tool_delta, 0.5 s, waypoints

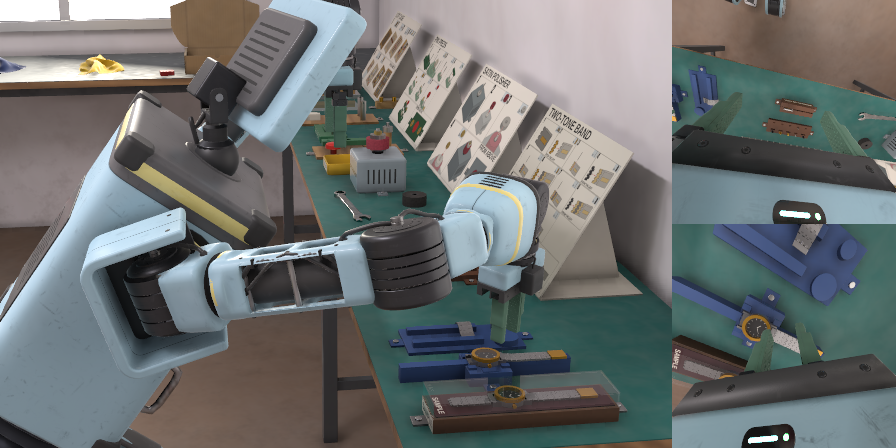R 253 628 1397, -2 99 11, 64 -7 76, 32. L -3 407 1746, 0 100 0, -13 0 99, 110. Base. Camera 693, 0 31 95, 100 0 0

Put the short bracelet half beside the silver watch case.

R519508505495514599500 L500500500
